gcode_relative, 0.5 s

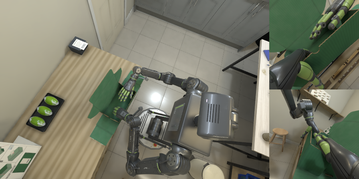R 421 -87 877, -12 48 -87, 21 87 45, 30, tips 57 103 74, 27 143 97, 4 153 102, -18 144 98, -40 123 85. L 415 66 862, 8 -2 -100, -97 24 -8, 96, tips 14 13 122, 21 -106 124, 4 -107 125, -13 -107 121, -28 -104 102. Base. Camera 348 190 1885, 5 -32 -94, -92 -39 9

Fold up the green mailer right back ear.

T1 G91 G1 X-4.0 Y1.3 Z1.9 A0.7 B4.9 C-0.4 S29.3
T1 M100 (thumb) -2.1 0.6 -0.2
T2 G91 G1 X-0.4 Y0.2 Z0.2 A0.0 B0.0 C0.0 S88.8
T2 M100 (thumb) 0.3 -0.8 0.0
